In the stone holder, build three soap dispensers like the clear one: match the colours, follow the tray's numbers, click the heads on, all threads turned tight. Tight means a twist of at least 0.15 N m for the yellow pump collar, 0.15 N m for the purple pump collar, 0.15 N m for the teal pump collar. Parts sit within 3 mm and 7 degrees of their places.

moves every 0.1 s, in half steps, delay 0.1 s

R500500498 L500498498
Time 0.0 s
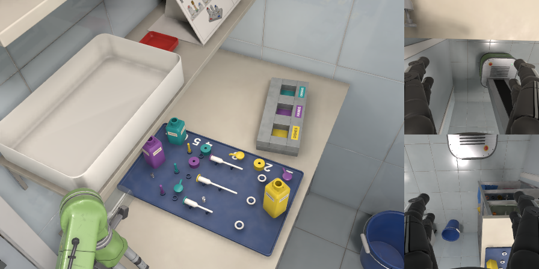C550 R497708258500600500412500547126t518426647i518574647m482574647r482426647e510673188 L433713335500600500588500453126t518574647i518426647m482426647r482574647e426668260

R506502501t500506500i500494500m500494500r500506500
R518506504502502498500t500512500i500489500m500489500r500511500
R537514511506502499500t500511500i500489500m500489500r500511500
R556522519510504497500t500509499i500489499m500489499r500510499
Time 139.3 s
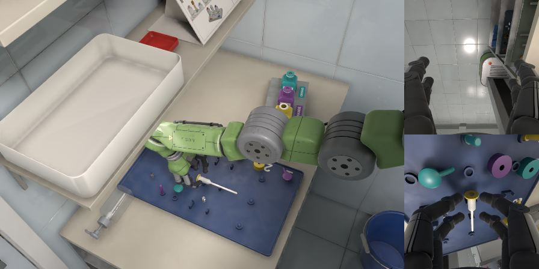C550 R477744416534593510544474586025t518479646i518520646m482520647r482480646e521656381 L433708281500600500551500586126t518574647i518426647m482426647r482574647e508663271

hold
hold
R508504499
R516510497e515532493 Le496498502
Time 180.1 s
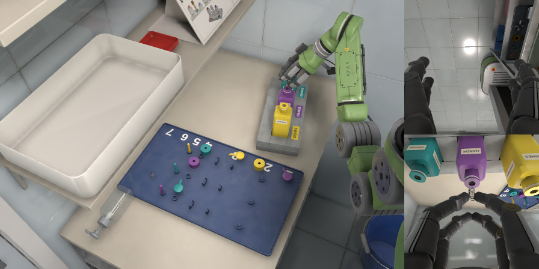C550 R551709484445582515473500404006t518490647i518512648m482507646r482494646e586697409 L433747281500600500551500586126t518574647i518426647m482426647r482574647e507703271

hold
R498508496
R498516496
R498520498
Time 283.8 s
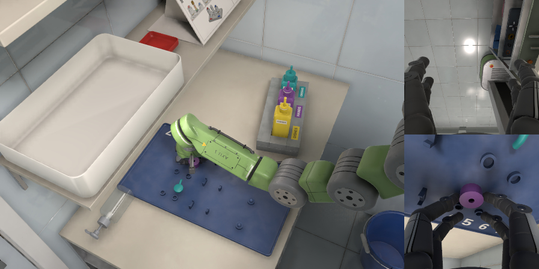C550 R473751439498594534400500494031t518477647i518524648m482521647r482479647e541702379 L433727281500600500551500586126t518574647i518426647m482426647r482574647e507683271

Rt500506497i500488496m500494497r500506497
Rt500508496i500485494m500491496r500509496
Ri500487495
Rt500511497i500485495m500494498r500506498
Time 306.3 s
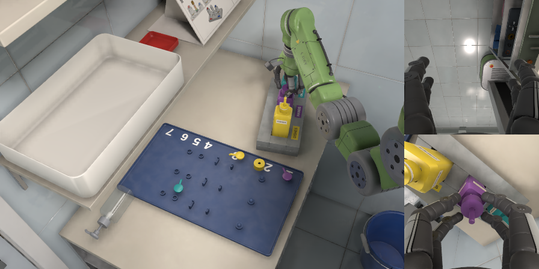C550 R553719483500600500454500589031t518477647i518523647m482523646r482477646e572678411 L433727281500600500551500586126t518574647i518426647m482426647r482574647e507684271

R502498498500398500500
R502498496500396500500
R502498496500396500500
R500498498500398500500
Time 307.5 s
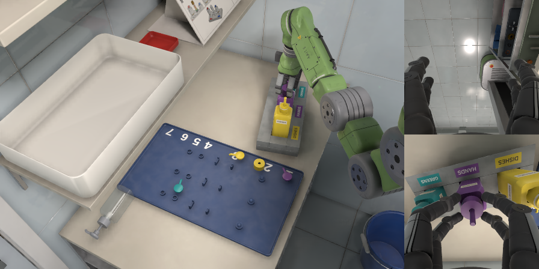C550 R553719483500600500463500407031t518477647i518523647m482523646r482477646e572668409 L433727281500600500551500586126t518574647i518426647m482426647r482574647e507684271

R500498498500398500500e498506502 Le500494500
R500496498500398500500
R500496498500396502500e500494500
R502498496500396502500e500502498
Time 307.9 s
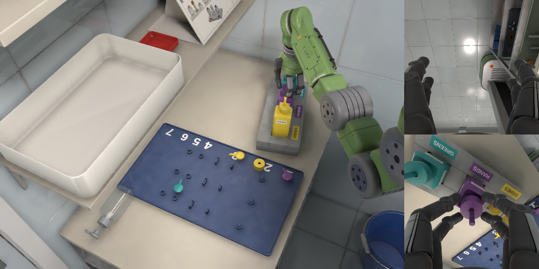C550 R553719483501600500538499407031t518477647i518523647m482523646r482477646e572667409 L433727281500600500551500586126t518574647i518426647m482426647r482574647e507683271

R502498498502398500500e500506498
R500498498502398500500e498500498
R500498496500398500500e498502500
R502498496500426500500
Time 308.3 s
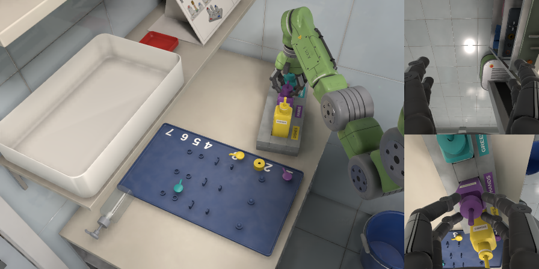C550 R553719483500600500591500459031t518477647i518523647m482523646r482477646e572667408 L433727281500600500551500586126t518574647i518426647m482426647r482574647e507683271

R502500498500468500500
hold
R500498498500500500500t500501500i500498500m500499500r500501500
Rt500505500i500494500m500495500r500505500
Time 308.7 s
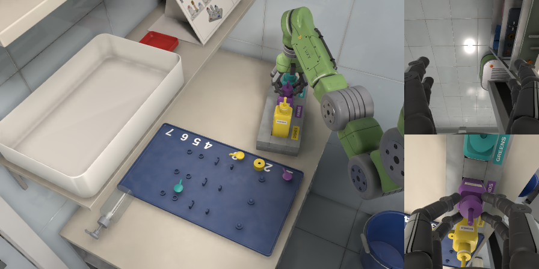C550 R553719483500600500600500491031t518477647i518523647m482523646r482477646e572667409 L433727281500600500551500586126t518574647i518426647m482426647r482574647e507683271

hold
Rt500505500i500494500m500495500r500505500
Rt500505500i500494500m500495500r500505500
Rt500505500i500494500m500495500r500505500
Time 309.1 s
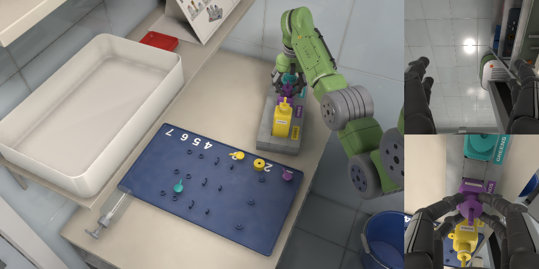C550 R553719483500600500600500491019t518482647i518517647m482518646r482482647e572667409 L433727281500600500551500586126t518574647i518426647m482426647r482574647e507683271

Rt500501500i500499499m500495500r500505500
Rt500503498i500494497m500496498r500504498
Rt500507497i500489495m500491496r500509496
Rt500508497i500488496m500490496r500510496
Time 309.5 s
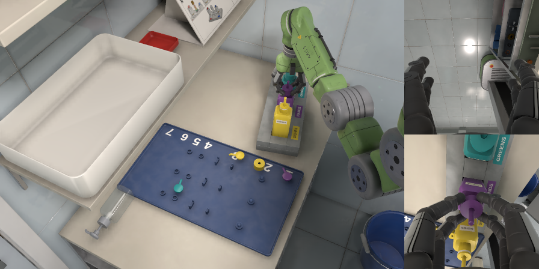C550 R553719483500600500600500491016t518483647i518516647m482516647r482484647e572667409 L433727281500600500551500586126t518574647i518426647m482426647r482574647e507683271

Rt500506498i500491497m500492497r500508497
hold
hold
R502496496500544500500
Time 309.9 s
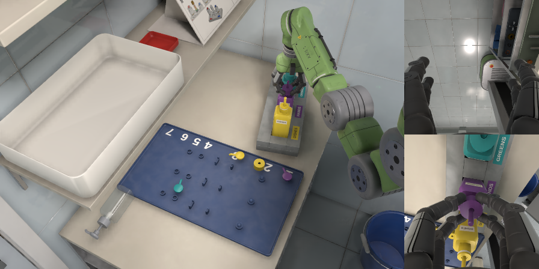C550 R553719483500600500600500491013t519484646i518514646m482515646r482485646e572667409 L433727281500600500551500586126t518574647i518426647m482426647r482574647e507683271

R502498496500588500500
R500498498500606500500
R500498498500608500500t500507497i500490496m500491496r500510496
R500498498500608500500t500508497i500488496m500489496r500511496
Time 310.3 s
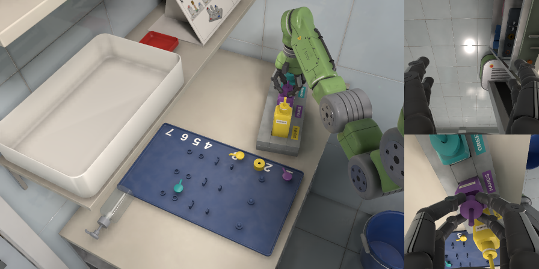C550 R553719483500600500577500436013t519485646i518514646m482515646r482485646e572670409 L433727281500600500551500586126t518574647i518426647m482426647r482574647e507683271

R500498496500606500500i500487495m500488496r500512496
R502498496500606500500m500489496r500512495
R502498498500608500500
R500498498500608500500
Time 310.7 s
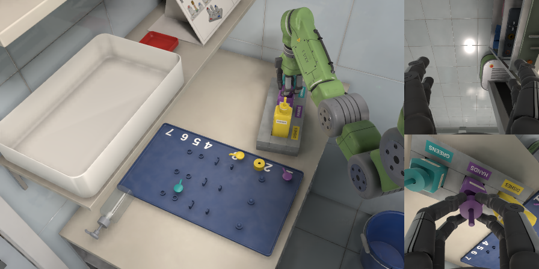C550 R553719483500600500498500400011t519485646i518513646m482514646r482486646e572675410 L433727281500600500551500586126t518574647i518426647m482426647r482574647e507683271

R500498498500608500500
R500498498500606500500
R502498498500606500500
R502498496500608500500e498506504
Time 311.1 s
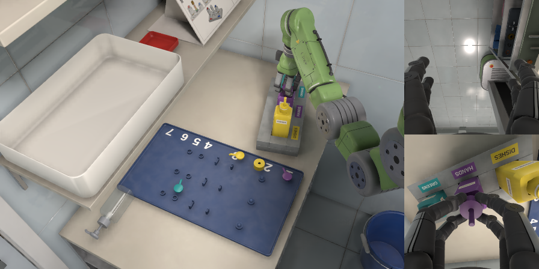C550 R553720483500600500427500431011t519486646i518513646m482514646r482486646e572680411 L433727281500600500551500586126t518574647i518426647m482426647r482574647e507683271

R500498496500608500500
R500498496500608500500e498500504
R500498498500608500500e498498502
R502498498500606500500e500496502
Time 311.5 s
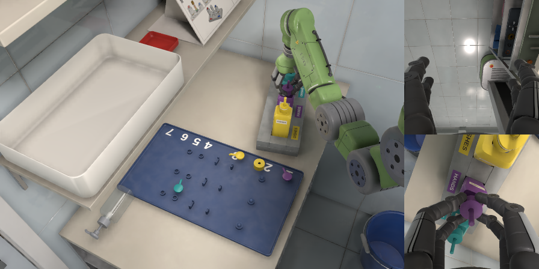C550 R553719483500600500400500495011t519486646i518513646m482514646r482486646e572680411 L433727281500600500550500586126t518574647i518426647m482426647r482574647e507683271

R502500496500606500500e500500502
R502498496500608500500e500500502
R500498496500608500500e498500502
R500498498500608500500e498498502
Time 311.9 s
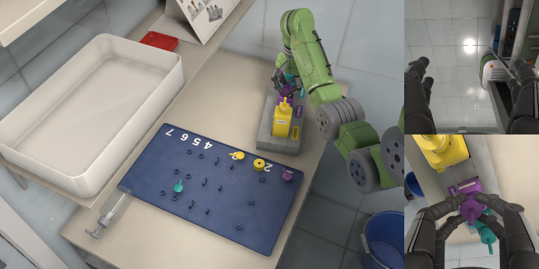C550 R553720483500600500426500567011t519486646i518513646m482514646r482486646e572680411 L433727281500600500550500586126t518574647i518426647m482426647r482574647e507683271

R500498498500600500500t499506498i500490496m500491497r500509497
R502498496500564500500t499505498i500492497m500493497r500508497
Rt500506498i500491497m500492497r500509497
R500498496500506500500t500507497i500489495m500490496r500510496
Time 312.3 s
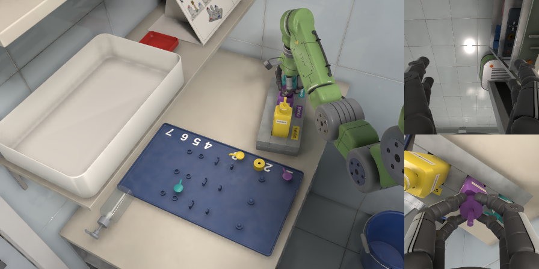C550 R553720483500600500474500597011t519486646i518512646m482514646r482486646e572681412 L433727281500600500550500586126t518574647i518426647m482426647r482574647e507683271

Rm500489496
Rt500508497i500488495m500488496r500511496
Rt500506498i500491497m500491497r500509497
Rt500502499i500497499m500497499r500503499
Rt500499500i500501500m500501500r500499500
Rt500498500i500501500m500501500
Rt500498500i500502500m500502500r500498500
Rt500497500i500503500m500502500r500497500
Rt500494500i500509500m500506500r500492500
R502496498t499492501i500513501m500510501r500488501
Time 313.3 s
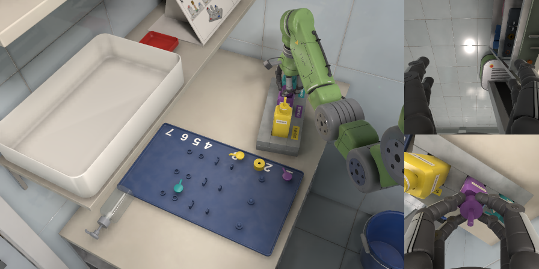C550 R553720483500600500474501597015t519482646i518514646m482517646r482486645e572681412 L433727281500600500551500586126t518574647i518426647m482426647r482574647e507683271

R502496498i500514501m500510500r500487501
Ri500507500m500505500r500494500
Ri500501500m500501500r500499500
hold
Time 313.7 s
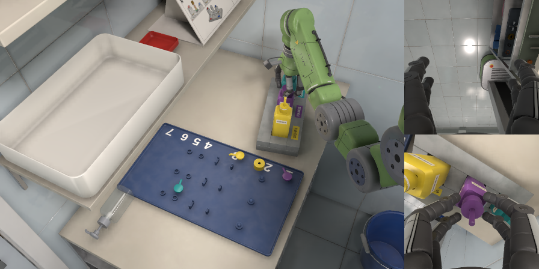C550 R553720483500600500475501597035t518476647i518527646m482526646r482473646e572681412 L433727281500600500551500586126t518574647i518426647m482426647r482574647e507683271

hold
R500486498m500499500
R500472498
R500454496
R500440496
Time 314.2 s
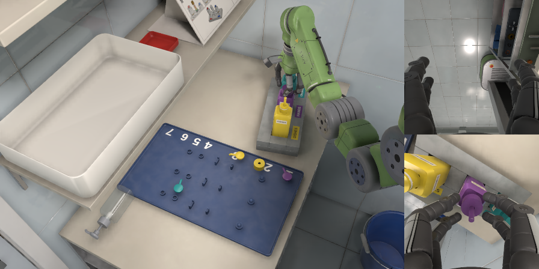C550 R553717483500600500475500597034t518475647i518525646m482525646r482475646e572679412 L433727281500600500551500586126t518574647i518426647m482426647r482574647e507683271

R495444493
R485458489500500498500
R468476479501500494500
R453490470503500490500
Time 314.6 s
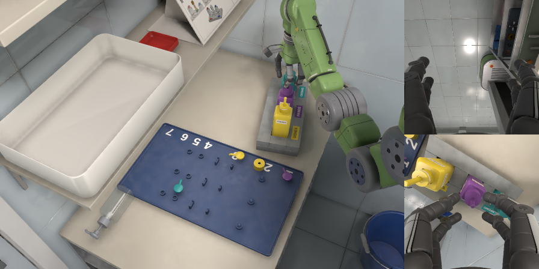C550 R552707482501600500475500597034t518475647i518525646m482525646r482475646e571671412 L433727281500600500551500586126t518574647i518426647m482426647r482574647e507683271

R434508456503500486500
R425520445503500484500
R430528435503500484500
R442536430503500484500
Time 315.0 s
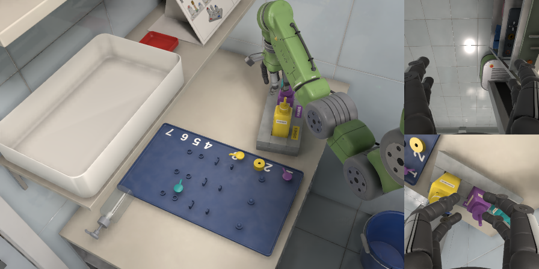C550 R539708474510599502475500597034t518475647i518525646m482525646r482475646e563672406 L433727281500600500550500586126t518574647i518426647m482426647r482574647e507683271

R461544424503500484500
R477552418503500486500
R492560415503500486500
R498560417503500484500
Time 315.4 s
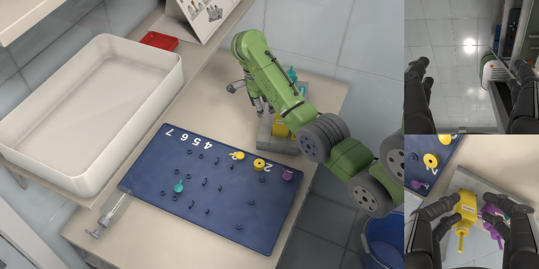C550 R530717458521598505475500597034t518475647i518525646m482525646r482475646e558679394 L433727281500600500551500586126t518574647i518426647m482426647r482574647e507683271

R501558424503500486500
R504550436501500488500
R504538454501500492500
R503522472500500496500
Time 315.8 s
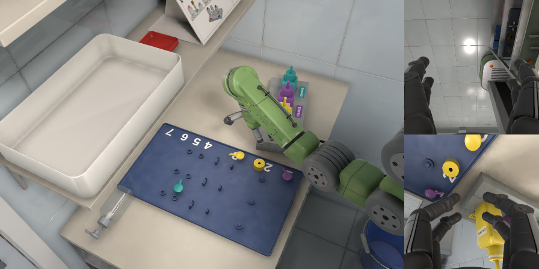C550 R530731440532594508475500597034t518475647i518525646m482525646r482475646e561690380 L433727281500600500551500586126t518574647i518426647m482426647r482574647e507683271

R503510486
hold
hold
hold
hold
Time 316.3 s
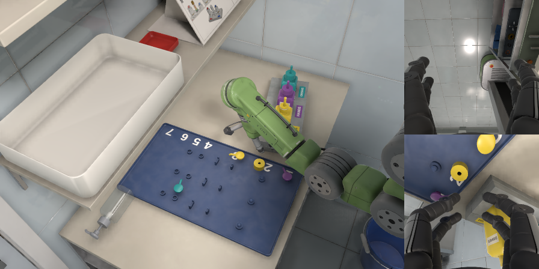C550 R530733438533594508475500597034t518475647i518525646m482525646r482475646e562691378 L433727281500600500551500586126t518574647i518426647m482426647r482574647e507683271

R502500500
R502500502
hold
hold
hold
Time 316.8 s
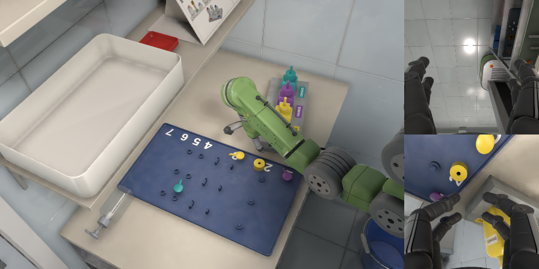C550 R530733438533594508475500597034t518475647i518525646m482525646r482475646e562691379 L433727281500600500551500586126t518574647i518426647m482426647r482574647e507683271

R502494498 L502494498
R502482498e498480500 L502482498e498484500
R502466498e498464502 L502466498e498468500
R502452498e498454502 L502452498e498454502
R502446498e498448502 L502446498e496450502
